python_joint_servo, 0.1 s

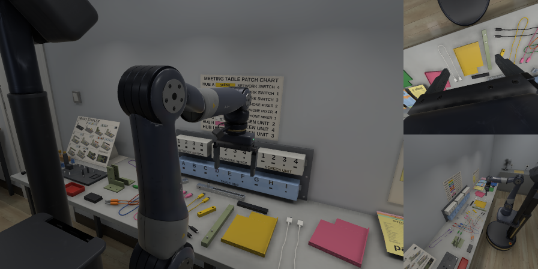R joints 7 5 88 0 87 -7, 396 -39 312, 0 0 -100, 0 100 0, 110. Torso joints 465. Base. Camera -268 -271 640, 85 45 -29, 46 -89 -1
arm.servo_j([0.116, 0.094, 1.538, 0.000, 1.510, -0.116])
arm.gripper.move(0.110)
torso.move(0.465)
base.move(0.000, 0.000, 0.000)

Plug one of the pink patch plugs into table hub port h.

arm.servo_j([0.115, 0.094, 1.536, 0.000, 1.512, -0.115])
torso.move(0.439)
